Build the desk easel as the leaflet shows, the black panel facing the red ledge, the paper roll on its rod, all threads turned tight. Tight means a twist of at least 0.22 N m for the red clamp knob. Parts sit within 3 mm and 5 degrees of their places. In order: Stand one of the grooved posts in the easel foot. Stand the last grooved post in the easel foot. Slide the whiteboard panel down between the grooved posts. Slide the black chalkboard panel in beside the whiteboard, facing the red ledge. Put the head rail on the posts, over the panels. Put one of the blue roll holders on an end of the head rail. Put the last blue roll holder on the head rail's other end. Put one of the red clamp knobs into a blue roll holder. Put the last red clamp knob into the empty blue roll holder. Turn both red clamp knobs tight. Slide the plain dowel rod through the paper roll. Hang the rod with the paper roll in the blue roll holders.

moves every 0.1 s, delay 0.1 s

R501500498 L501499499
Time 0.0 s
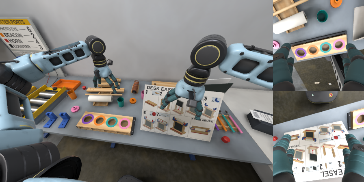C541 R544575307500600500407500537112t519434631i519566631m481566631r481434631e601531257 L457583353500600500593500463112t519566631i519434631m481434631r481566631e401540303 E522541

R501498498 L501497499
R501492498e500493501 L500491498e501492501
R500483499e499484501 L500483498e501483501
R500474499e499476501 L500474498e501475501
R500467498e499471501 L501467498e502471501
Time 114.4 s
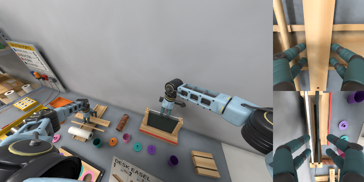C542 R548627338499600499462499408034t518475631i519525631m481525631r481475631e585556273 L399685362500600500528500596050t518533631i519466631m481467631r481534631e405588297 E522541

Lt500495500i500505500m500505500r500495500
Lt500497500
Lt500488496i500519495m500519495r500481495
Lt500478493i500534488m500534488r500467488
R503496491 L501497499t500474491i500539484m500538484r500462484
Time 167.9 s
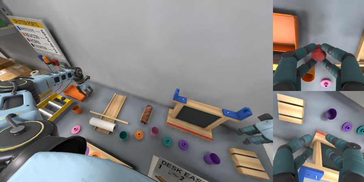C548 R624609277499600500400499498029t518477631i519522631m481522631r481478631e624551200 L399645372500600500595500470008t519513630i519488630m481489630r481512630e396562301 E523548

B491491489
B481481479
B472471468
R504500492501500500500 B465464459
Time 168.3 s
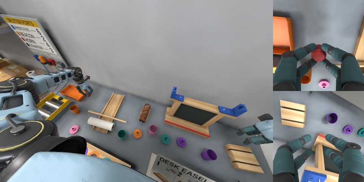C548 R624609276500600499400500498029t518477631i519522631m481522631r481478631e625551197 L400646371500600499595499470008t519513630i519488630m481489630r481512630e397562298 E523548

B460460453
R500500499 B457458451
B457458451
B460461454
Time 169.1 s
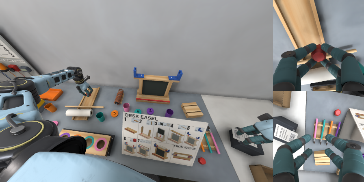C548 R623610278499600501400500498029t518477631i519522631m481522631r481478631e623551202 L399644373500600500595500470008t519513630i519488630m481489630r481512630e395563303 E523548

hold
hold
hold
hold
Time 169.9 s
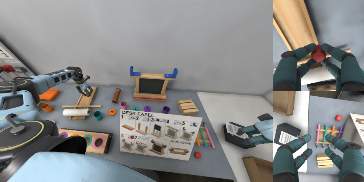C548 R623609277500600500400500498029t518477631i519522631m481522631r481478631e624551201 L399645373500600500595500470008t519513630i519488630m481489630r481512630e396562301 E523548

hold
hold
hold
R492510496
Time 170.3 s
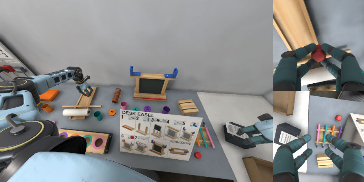C548 R624609277500600500400500498029t518477631i519522631m481522631r481478631e624551200 L399645372500600500595500470008t519513630i519488630m481489630r481512630e396562301 E523548

R482522494
R471537491
R463547488
R458553486
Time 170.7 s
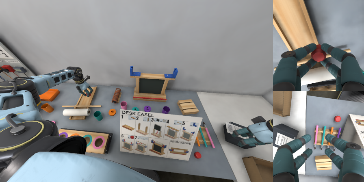C548 R619615276500600500400500498029t518477631i519522631m481522631r481478631e624552200 L399645372500600500595500470008t519513630i519488630m481489630r481512630e396562301 E523548

R456556485500501501500
R455556485
R456555485
R461548487
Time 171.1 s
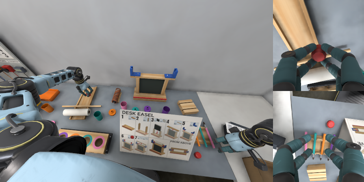C548 R608630273500600500400500499029t518477631i519522631m481522631r481478631e624555201 L399645373500600500595500470008t519513630i519488630m481489630r481512630e396562301 E523548

R469538489
R480523493 Lt499492497i501517492m501515492r501482491
R490512495 Li501517492m501515492r501482491
Li501517492m501515493r501482491
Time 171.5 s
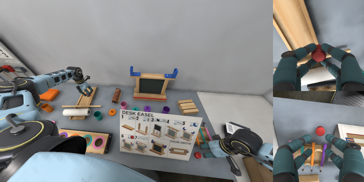C548 R595646269500600500400500499029t518477631i519522631m481522631r481478631e625559206 L399645372500600500595500470008t519513630i519488630m481489630r481512630e396562301 E523548

hold
R500500499
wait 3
Li501517492m501515493r501483491
R501500500 Li501517492m501515493r501482491
Li501517492m501515493r501483491
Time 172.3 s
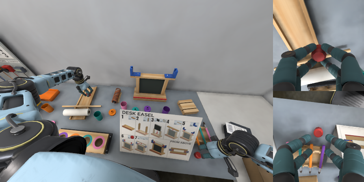C548 R594647269500600500400500499029t518477631i519522631m481522631r481478631e625559206 L399645373500600500595500470009t519513630i519488630m481489630r481512630e396562301 E523548

Li501517492m501515493r501483491
Li501517492m501515493r501483491
Li501517492m501515493r501483492
Li501517492m501515493r501483492
Li501517492m501515493r501483492
R500505498e500499505 Li501517492m501515493r501483492
R500514498e500502507 Li501517492m501515493r501483492
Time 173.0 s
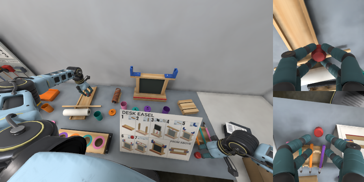C548 R594647269500600500400500499029t518477631i519522631m481522631r481478631e625559207 L399645373500600500595500470009t519513630i519488630m481489630r481512630e396562301 E523548

R500525498e500505512 Li501517492m501515493r501483492
R500535498500501500500e499509517 Li501517492m501515494r501483492
R500540498 Li501517492m501515494r501483492
R500540498 Li501517492m501515493r501483492
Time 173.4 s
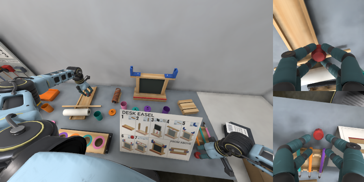C548 R594654269500600500400500499029t518477631i519522631m481522631r481478631e625560210 L399645373500600500595500470009t519513630i519488630m481489630r481512630e396562301 E523548

R500533498 Li501517492m501515493r501483492
R500523498 Li501517492m502515493r501483492
R500514499 Li502517492m502515493r501483492
Li502517492m502515493r502483492
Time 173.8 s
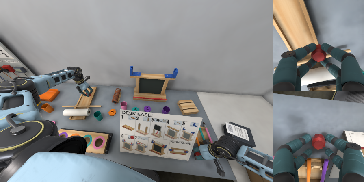C548 R594665268500600499400500500029t518477631i519522631m481522631r481478631e624564215 L399645372500600500595500470009t519513630i519488630m481489630r481512630e396562301 E523548

Li502517492m502515493r502483492
Li502517492m502515493r502483492
Li502517492m502515493r502483492
Li502517492m502515493r502483492
Lt499493498i502517492m502515493r502483492
Rt500511500i500490500m500490500r500505500 Li502517492m502515493r502483492
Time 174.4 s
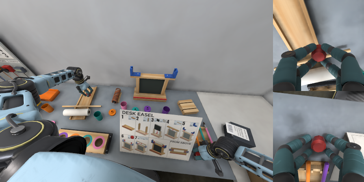C548 R594667268500600500400500500029t518477631i519522631m481522631r481478631e624565216 L399645372500600500595500470009t519513630i519488630m481489630r481512630e396562301 E523548

Li502517492m502515493r502483492
Rt500506500i500495500m500495500r500505500 Lt499492497i502517492m502515493r502482492
Rt500501500i500496500m500499500r500505500 Li502517492m502515493r502482492
Rr500505500 Li502517492m502515493r502482492
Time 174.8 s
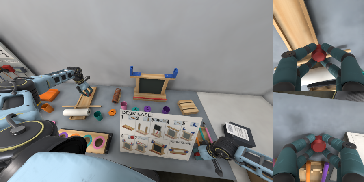C548 R594667268500600500400500500013t518486632i519515631m481515631r481482631e624565216 L399645372500600500595500470009t519513630i519488630m481490630r481512630e396562301 E523548

Rt500504498i500496498m500494498r500504498 Li502517492m502515493r502482492
Rt500509497i500489496m500487495r500510496 Li502517492m502515493r502482491
Rt500513494i500483491m500480491r500516492 Li502517492m502515493r502482491
R500498499t500513494i500482491m500480491r500517492 Li502517492m502515493r502482491
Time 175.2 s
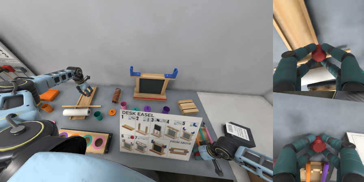C548 R594667268500600500400500500009t518487631i519513631m481514631r481485631e624565216 L399645372500600500595500470009t519513630i519488630m481490630r481512630e396562301 E523548

R500494499t500512495i500483492m500482492 Li502517492m502515493r502482491
R500484499t499509496 Li502517492m502515493r502482491
R500470499 Li502517492m502515493r502482491
R501457499 Li502517492m502515493r502482491
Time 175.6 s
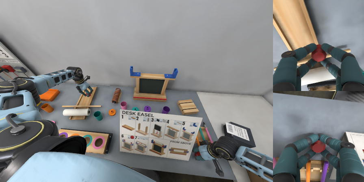C548 R594666268500600500400500500000t520493628i519509629m481512630r481486630e624564215 L399645372500600500595500470009t519513630i519488630m481490630r481512630e396562301 E523548

R501447499 Li502517492m502515493r502482491
R508447507 Li502517492m502515493r502482491
R521454522 Li502517492m502515493r502482491
R535464536e501489513 Li502517492m502515493r502482491
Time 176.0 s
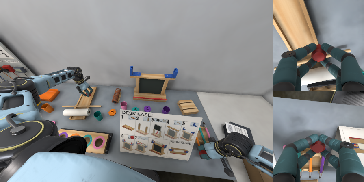C548 R594653269500600500400500500000t520493628i519508629m481512630r481486630e625560208 L399645372500600500595500470009t519513630i519488630m481490630r481512630e396562301 E523548

R545472547500500500500e501489523 Li502517492m502515493r502482491
R545477547 Li502517492m502515493r502482491
R539482540 Li502517492m502515493r502482491
R527487528501500499500 Li502517492m502515493r502482491
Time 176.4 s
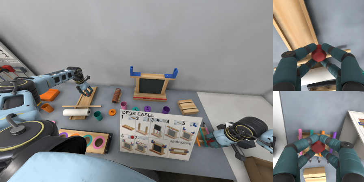C548 R607641282499600499400499500000t520493628i519508629m481512630r481485630e625557213 L399645373500600500595500470009t519513630i519488630m481490630r481512630e396562301 E523548

R515492515 Li502517492m502515493r502482491
R507496506 Li502517492m502515493r502482491
Li502517492m502515493r502482491
Li502517492m502515493r502482491
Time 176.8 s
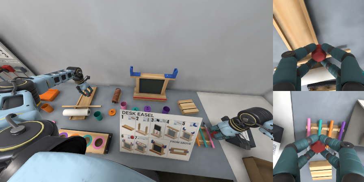C548 R614637289500600500400500500000t520493628i519508629m481512630r481485630e624556217 L399645372500600500595500470009t519513630i519488630m481490630r481512630e396562301 E523548

Li502517492m502515493r502482491
Li502517492m502515493r502482491
R500500499 Li502517492m502515493r502482491 B503502503
Li502517492m502515493r502482491 B512507513
Li502517492m502515493r502482491 B523515526
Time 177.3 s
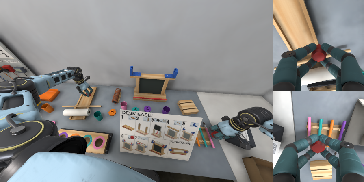C548 R614637289500600500400500500000t520493628i519508629m481512630r481485630e624556218 L399645372500600500595500470009t519513630i519488630m481490630r481512630e395562301 E523548

Li502517492m502515493r502482491 B534523539
Li502517492m502515493r502482491 B542529548
Li502517492m502515493r502482491 B547532553
Li502517492m502515493r502482491 B548532554
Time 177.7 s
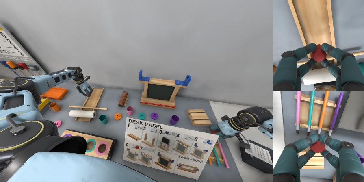C548 R614638290500600501400500500000t520493628i519508629m481512630r481485630e624556219 L399645373500600500595500470009t519513630i519488630m481490630r481512630e395563302 E523548

Li502517492m502515493r502482491 B545531551
Li502517492m502515493r502482491 B538527544
Li502517492m502515493r502482491 B529520534
Li502517492m502515493r502482491 B519512522
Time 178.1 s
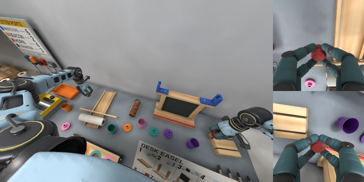C548 R614638288500600500400500500000t520493628i519508629m481512630r481485630e624556216 L399646372500600500595500470009t519513630i519488630m481490630r481512630e395562299 E523548

Li502517492m502515493r502482491
Li502517492m502515493r502482491
Li502517492m502515493r502482491
Li502517492m502515493r502482491
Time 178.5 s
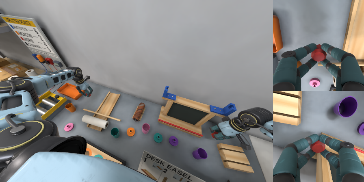C548 R614637288500600500400500500000t520493628i519508629m481512630r481485630e625556216 L399645371500600500595500470009t519513630i519488630m481490630r481512630e395562299 E523548

Li502517492m502515493r502482491
Li502517492m502515493r502482491
Li502517492m502515493r502482491
Li502517492m502515493r502482491
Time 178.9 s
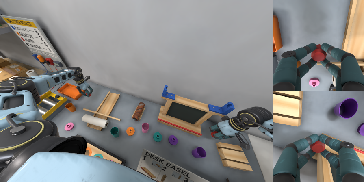C548 R614638289500600500400500500000t520493628i519508629m481512630r481485630e624556218 L399646372500600500595500470009t519513630i519488630m481490630r481512630e396562301 E523548

Li502517492m502515493r502482491
Li502517492m502515493r502482491
Li502517492m502515493r502482491
Li502517492m502515493r502482491
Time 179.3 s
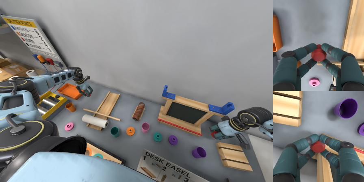C548 R614637289500600500400500500000t520493628i519508629m481512630r481485630e624556218 L399645372500600500595500470009t519513630i519488630m481490630r481512630e396562301 E523548

Li502517492m502515493r502482491
Li502517492m502515493r502482491
L508493497500497500500i502517492m502515493r502482491
L521485494500493500500i502517492m502515493r502482491
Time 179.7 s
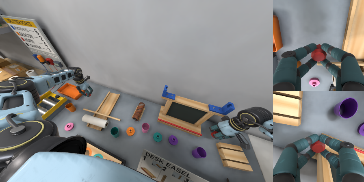C548 R614637289500600500400500500000t520493628i519508629m481512630r481485630e624556218 L399645372500600500595500470009t519513630i519488630m481490630r481512630e396562301 E523548

L538474491500487500500i502517492m503515493r502482491
L553464488500482500500i503517492m503515493r502482491
L563459486500478500500i503517492m503515493r502482491
L569458484500476500500i503517492m503515493r503482491
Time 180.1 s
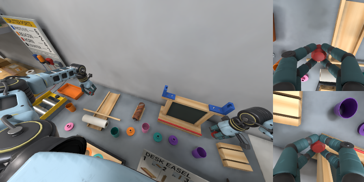C548 R614637289500600500400500500000t520493628i519508629m481512630r481485630e625556218 L411637370500600500599500484009t519513630i519488630m481490630r481512630e394560299 E523548

L573460484500475500500i503517492m503515493r503482491
L575463483500474500500i503517492m503515493r503482491
L576465483500473499500i503517492m503515493r503482491
L577467482500473499500i503517492m503515493r503482491
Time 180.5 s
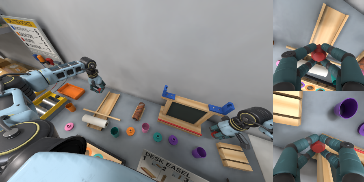C548 R614638289500600500400500500000t520493628i519508629m481512630r481485630e624556218 L434625365499600501599501512009t519513630i519488630m481490630r481512630e394558300 E523548

L578468482499473499500i503517492m503515493r503482491
L578469482499473499500i503517492m503515493r503482491e530500529
L578470483499473500500i503517492m503515493r503482491e537499532
L578470482500473500500i503517492m503515493r503482491e541497532
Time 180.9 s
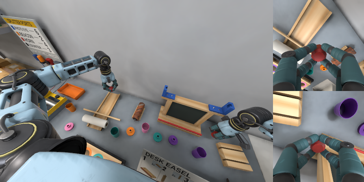C548 R614637289500600500400500500000t520493628i519508629m481512630r481485630e624556218 L459615360500600500591500541009t519513630i519488630m481490630r481512630e401559307 E523548

L577470482500472500500i503517492m503515493r503482491
L577470482500472499500i503517492m503515493r503482491
L577470482500472499500i503517492m503515493r503482491
L577470482500473499500i503517492m503515493r503482491
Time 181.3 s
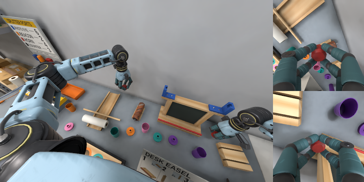C548 R614637289500600500400500500000t520493628i519508629m481512630r481485630e624556218 L483606355500600500575500566009t519513630i519488630m481490630r481512630e414558317 E523548

L577470482500473499500i503517492m503515493r503482491
L577470482500473500500i503517492m503515493r503482491
L577470482500473500500i503517492m503515493r503482491
L578471482500472499500i503517492m503515493r503482491
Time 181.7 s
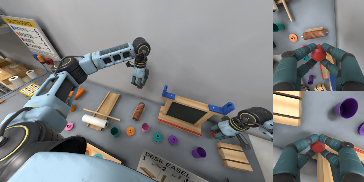C548 R614637289500600500400500500000t520493628i519508629m481512630r481485630e624556217 L505597350500600500555500583009t519513630i519488630m481490630r481512630e434555324 E523548

L578474482501472499500i503517492m503514493r503482491
L579478482501472499500i503517492m503514493r503482491
L578483482501472499500i503517492m503514493r503482491
L578489482501472499500i503517492m503514493r503482491
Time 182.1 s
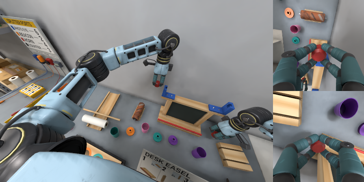C548 R614638289500600500400500500000t520493628i519508629m481512630r481485630e624556217 L530589345499600500527500596009t519513630i519488630m481490630r481512630e459550324 E523548

L566499485501476499500i503517492m503514493r503482491
L548510488501483499500i503517492m503514493r503482491
L527517493501489499500i503517492m503514493r503482491
L511519497i503517492m503514493r503482491
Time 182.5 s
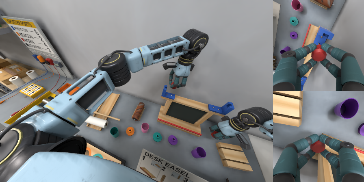C548 R613638289500600500400500500000t520493628i519508629m481512630r481485630e623556218 L554588339499600500499500600009t519513630i519488630m481490630r481512630e481547316 E523548

L503515500i503517492m503514493r503482491
Li503517492m503514494r503482491
Li503517492m503514494r503482491
Li503517492m503514494r503482491
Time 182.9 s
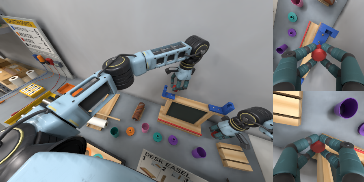C548 R613637289500600500400500500000t520493628i519508629m481512630r481485630e624556217 L556593339500600500496500600009t519513630i519488630m481490630r481512630e485549314 E523548

Li503517492m503514493r503482491
Li503517492m503514493r503482491
Li503517492m503514493r503482491
Li503517492m503514494r503482491
L497499499i503517492m503514494r503482491
L496499499i503517492m503514494r503482491
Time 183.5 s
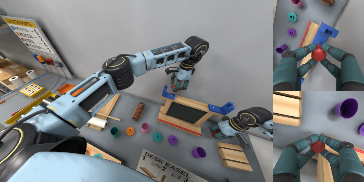C548 R613638289500600500400500500000t520493628i519508629m481512630r481485630e624556218 L556593339500600500496500600009t519513630i519488630m481490630r481512630e484549314 E523548

L495500499i503517492m503514493r503482491
L496500499i503517492m503514493r503482491
Li503517492m503514493r503482491
Li503517492m503514494r503482491
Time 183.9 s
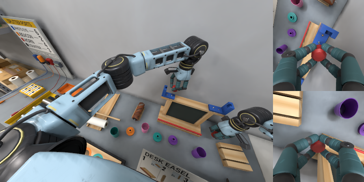C548 R613638289500600500400500500000t520493628i519508629m481512630r481485630e624556218 L556593339500600500496500600009t519513630i519488630m481490630r481512630e483549314 E523548

Li503517492m503514494r503482491
Li503517492m503514494r503482491
Li503517492m503514493r503482491
L498504499i503517492m503514493r503482491
L498509500i503517492m503514493r503482491
L499516500i503517492m503514494r503482491
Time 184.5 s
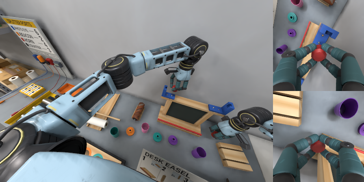C548 R613638289500600500400500500000t520493628i519508629m481512630r481485630e624556218 L556593339500600500496500600009t519513630i519488630m481489630r481512630e483549314 E523548

L499521500i503517492m503514494r503482491
L499523500i503517492m503514494r503482491
L498521499i503517492m503514494r503482491
L498516499i503517492m503514493r503482491
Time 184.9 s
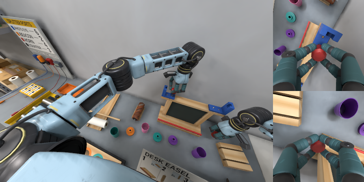C548 R613638289500600500400500500000t520493628i519508629m481512630r481485630e624556218 L556599339500600500496500600009t519513630i519488630m481489630r481512630e483552315 E523548

L498511499i503517492m503514493r503482491
L498506499i503517492m503514493r503482491
Li503517492m503514494r503482491
Li503517492m503514494r503482491
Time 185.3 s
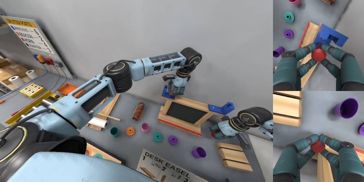C548 R613638289500600500400500500000t520493628i519508629m481512630r481485630e624556218 L556604339500600500496500600009t519513630i519488630m481490630r481512630e483554315 E523548

Li503517492m503514494r503482491
Li503517492m503514494r503482491
Li503517492m503514494r503482491
Li503517492m503514493r503482491
L498501499i503517492m503514493r503482491
L498502499500501499500i503517492m503514494r503482491
L498503499i503517492m503514494r503482491
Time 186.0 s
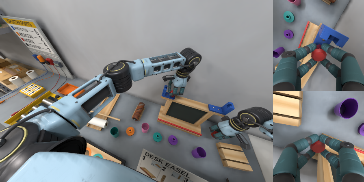C548 R613638289500600500400500500000t520493628i519508629m481512630r481485630e624556218 L556604339500600500496500600009t519513630i519488630m481490630r481512630e483554315 E523548

L498503499i503517492m503514494r503482491
L498503500i503517492m503514494r503482491
Li503517492m503514494r503482491
L498502500i503517492m503514494r503482491
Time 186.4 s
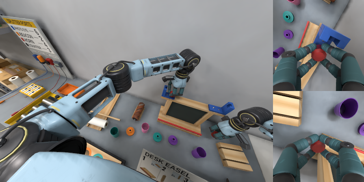C548 R613638289500600500400500500000t520493628i519508629m481512630r481485630e624556218 L556605339500600500497500600009t519513630i519488630m481489630r481512630e482555315 E523548

L497501499i503517492m504514494r503482491
Li503517492m504514493r503482491
L497500498i503517492m504514493r503482491
L498500497i503517492m504514493r503482491
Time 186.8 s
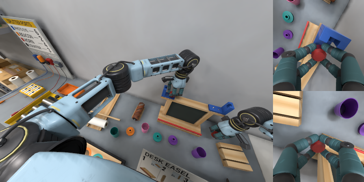C548 R613638289500600500400500500000t520493628i519508629m481512630r481485630e624556218 L555606340501600500497500600009t519513630i519488630m481489630r481512630e482555315 E523548

L500500498i503517492m504514494r503482491
L500501499499506500500i504517492m504514494r503482491
L499501500499514500500i504517492m504514494r503482491
L498501500500523500500i504517492m504514494r503482491
